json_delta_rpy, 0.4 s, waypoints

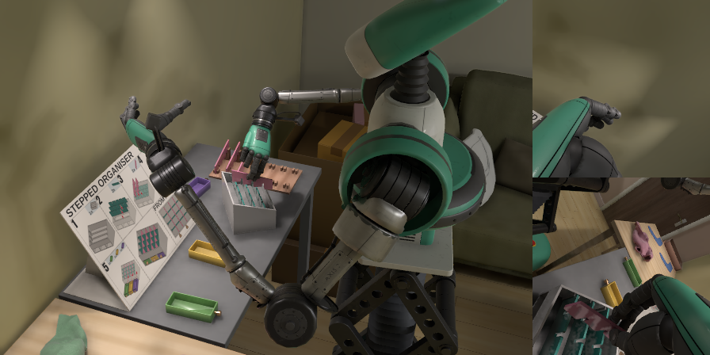R 398 -304 936, 30 18 -94, -28 96 10, 0, tips 15 39 124, 24 52 125, 6 53 125, -10 42 56, -22 42 51. L 501 75 1333, -4 -98 17, -99 7 13, 96, tips 15 12 123, 21 -106 124, 4 -106 125, -13 -107 122, -28 -104 102. Base. Camera 41 1158 1920, 18 -82 -55, -98 -22 1

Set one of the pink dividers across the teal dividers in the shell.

{"right": {"position": {"x": -4.7, "y": 24.0, "z": -17.0}, "rotation": {"roll": 0.0, "pitch": 0.0, "yaw": 11.8}, "thumb": {"thumb_x": 1.9, "thumb_y": 18.1, "thumb_z": -7.7}, "index": {"index_x": -2.3, "index_y": -9.2, "index_z": -3.7}, "middle": {"middle_x": -0.7, "middle_y": -8.2, "middle_z": -5.0}, "ring": {"ring_x": -0.1, "ring_y": 0.2, "ring_z": -0.1}, "little": {"little_x": 0.6, "little_y": -0.8, "little_z": 0.7}}, "left": {"position": {"x": -0.7, "y": 0.6, "z": 0.7}, "rotation": {"roll": 0.0, "pitch": -0.1, "yaw": 0.1}}}
